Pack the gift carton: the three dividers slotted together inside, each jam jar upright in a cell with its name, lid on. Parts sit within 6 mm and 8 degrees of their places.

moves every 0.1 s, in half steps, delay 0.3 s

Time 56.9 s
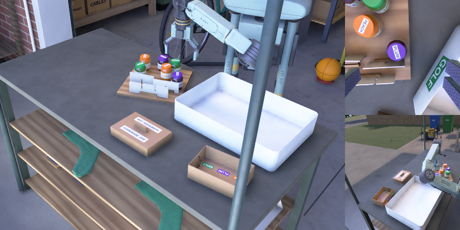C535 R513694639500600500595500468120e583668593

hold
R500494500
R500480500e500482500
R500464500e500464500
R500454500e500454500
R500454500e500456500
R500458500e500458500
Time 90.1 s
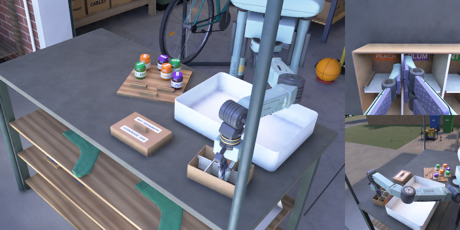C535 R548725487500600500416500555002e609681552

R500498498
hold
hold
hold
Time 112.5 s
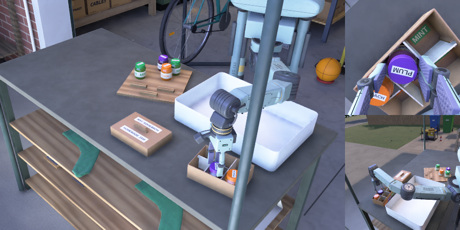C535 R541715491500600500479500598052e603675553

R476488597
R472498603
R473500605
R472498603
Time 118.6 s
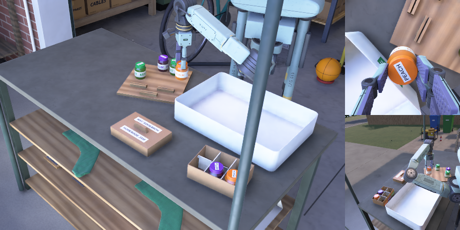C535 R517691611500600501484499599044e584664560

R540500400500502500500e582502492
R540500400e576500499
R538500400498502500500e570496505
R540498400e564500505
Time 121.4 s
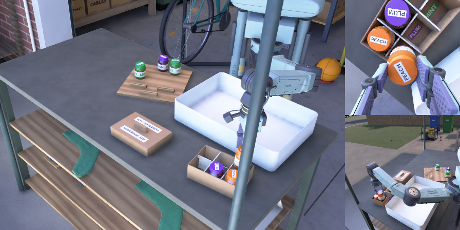C535 R563705495500600500493500600044e623672556

R500548500e514508501
R500550500
R500540500
R500522500500500500510
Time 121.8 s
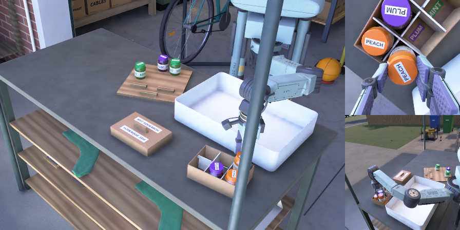C535 R563713495500600500493500600044e626674556

R500510502500500500508
hold
R500500500
hold
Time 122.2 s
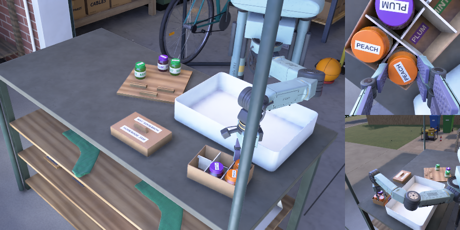C535 R563719496500600500493500600052e627676556

hold
R500474500
R498448504
R489442530
R483452559500500500505
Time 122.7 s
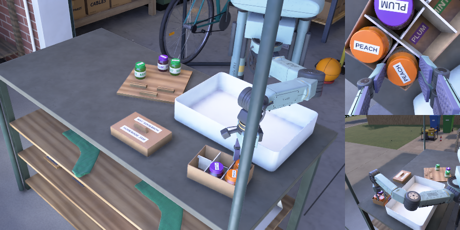C535 R563715496500600500493500600052e627675556

R476472581
R470486595
R468496601
R470500601
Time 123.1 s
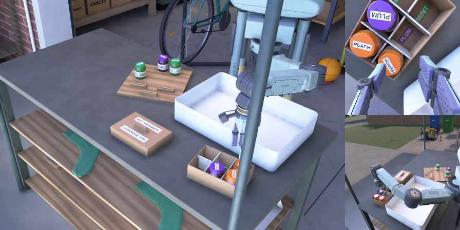C535 R558707509500600499493501600057e629670559

R468500603
R468500603
R468500601
R468502601
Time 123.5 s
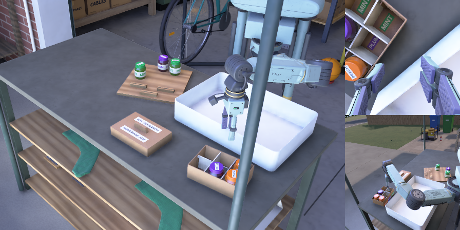C535 R552707529500600499493501600057e634667561

R468502603
R468500603
R466500602
R466500602
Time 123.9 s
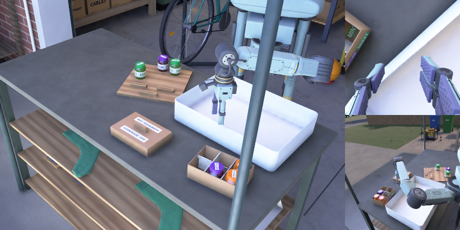C535 R545707554500600499493501600057e633664562

R468500601e464486496
R468500603e451508482
R468500601e443508482
R468502601e435506485
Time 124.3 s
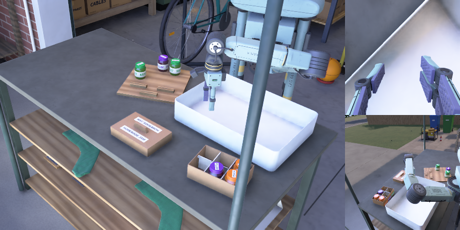C535 R539706573500600499493501600057e627660562

R468500603e425504487
R466500604e420496495
R468500601e412502498
R468500601e406502502
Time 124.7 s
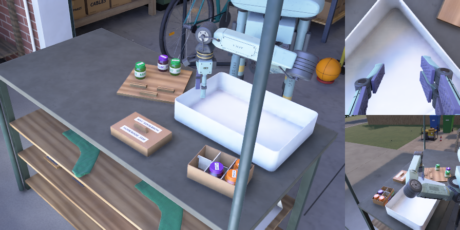C535 R532707596500600499493501600057e613661559

R468500599e400508506
R468500601e401498516
R468500603e395500525
R468500601e397500532
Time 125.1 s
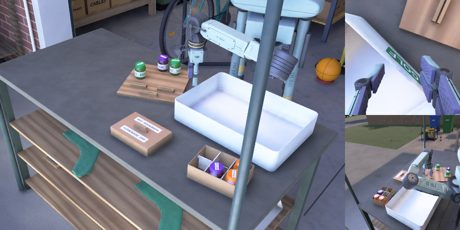C535 R524707621500600499493501600057e593660560

R468500599e394510539
R468500601e394510547
R468502601e406494558
R468500601e411498564
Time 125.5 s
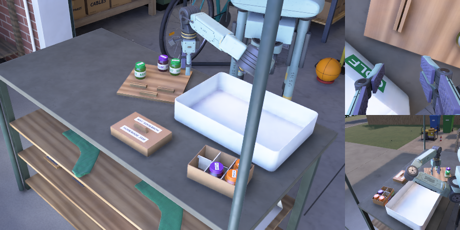C535 R518706643500600500493501600057e569660567

R470502599e411512568
R470508595e423508569
R475516575
R484518549
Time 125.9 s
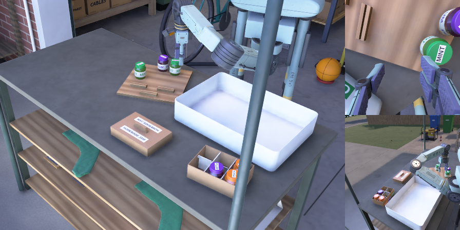C535 R511707665501600499493501600057e548661582

R491514522
hold
R500500500
hold
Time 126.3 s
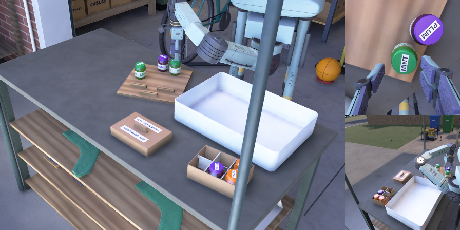C535 R508710674500600500493500600057e540661591

R500502500
R500512498
R502524498
R500530500
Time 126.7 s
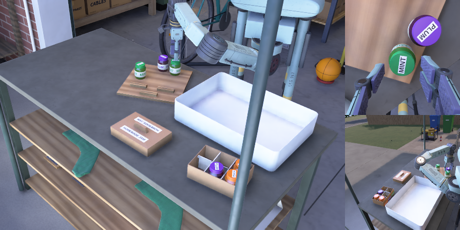C535 R508711674500600500493500600057e540661591

R500526500500500500479
R500518500
R500510500
hold
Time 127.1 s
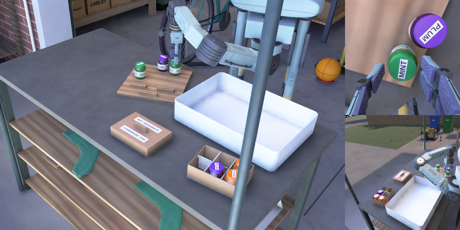C535 R508716674500600500493500600057e540663590

hold
hold
hold
R500474498
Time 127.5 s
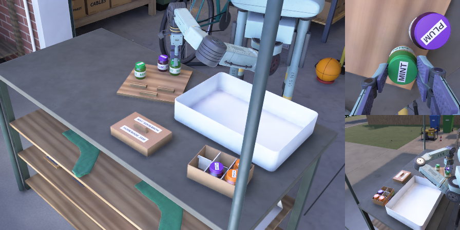C535 R508717674500600500493500600045e539664590

R502446494
R503420482
R504410464
R505418440e539486466
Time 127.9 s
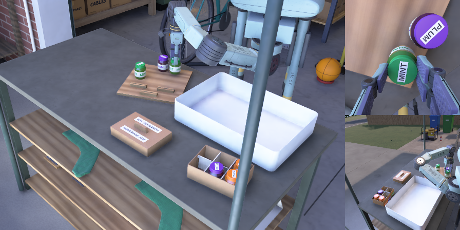C535 R508709673500600500493500600044e541661590

R509440422
R510460407
R512476399
R513490395
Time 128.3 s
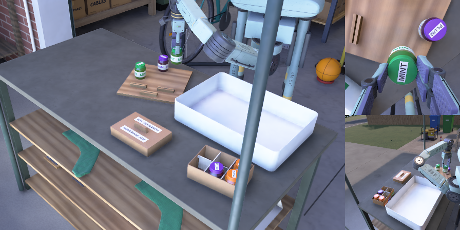C535 R510693659500600501493499600044e549657583

R513498393e558534441
R511502395e568520449
R511502393e582504454
R513500393e580504460
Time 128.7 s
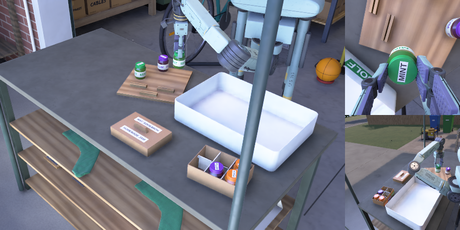C535 R512691639500600501493499600044e562662571

R513500393e583496470
R511500395e575502475
R511498393e573498481
R511498395e569494487
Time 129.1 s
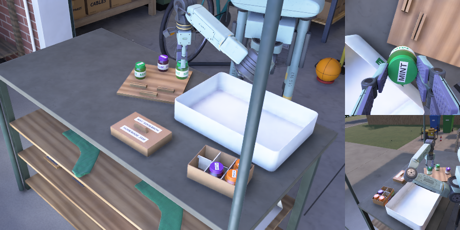C535 R515692613500600500493500600044e579663562

R513500393e560504487
R513500395e554500494
R511500395e552492500
R511498393e540498498
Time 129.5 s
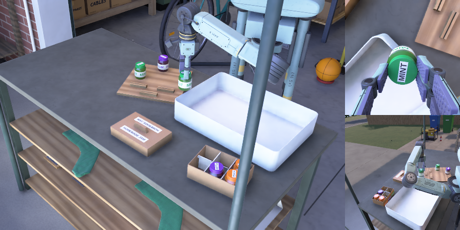C535 R518691593500600500493500600044e594664558

R511498395
R512500397e526500499
R511500395e522488505
R511498393e514492503
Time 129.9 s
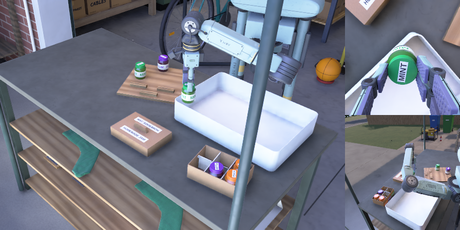C535 R521691567500600501493499600044e603664557

R511500395
R511502395
R511500395
R511498395
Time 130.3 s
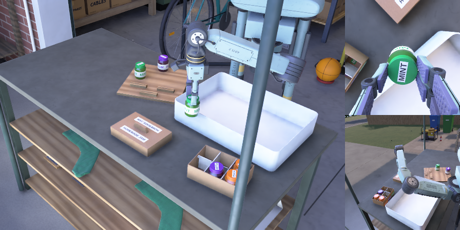C535 R523691544500600501493499600044e606663557

R510500397
R510502397
R510506399
R508524406
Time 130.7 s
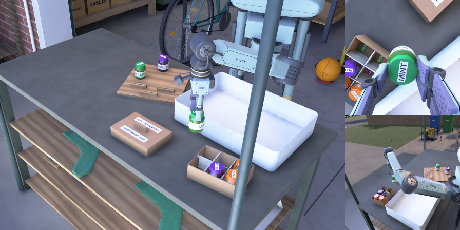C535 R526691521500600501493499600044e602665557

R506544416
R502552446
R499550474
R498530494
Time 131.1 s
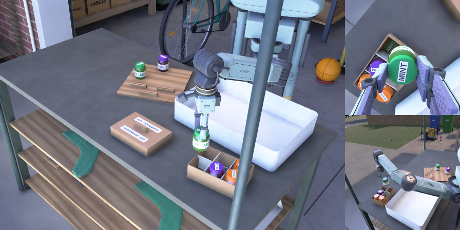C535 R528698501500600501493499600044e593667557

hold
hold
R498498502
R498500502
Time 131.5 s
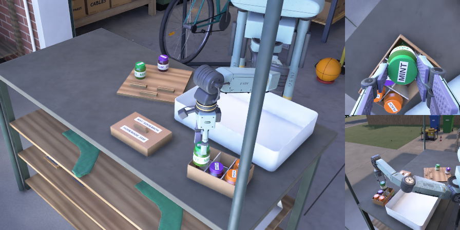C535 R528703499500600500493500600044e593671556

R498508502
R500520502
R500532500
R500542500
R500550500
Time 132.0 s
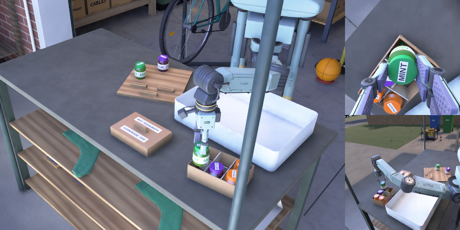C535 R528705500500600500493500600044e594672555

R500550500
R500538500
R500524500500500500510
R500510500500500500508
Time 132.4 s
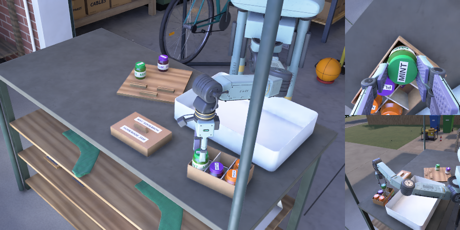C535 R528716500500600500493500600044e597677553

hold
hold
hold
hold
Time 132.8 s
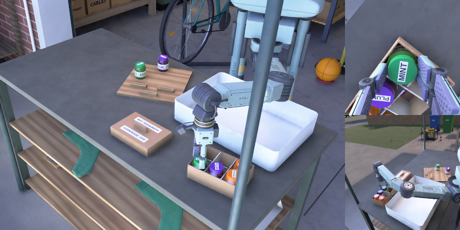C535 R528719500500600500493500600053e598678553

R500474500
R498448506
R493442530
R489454559500500500505
R484472583
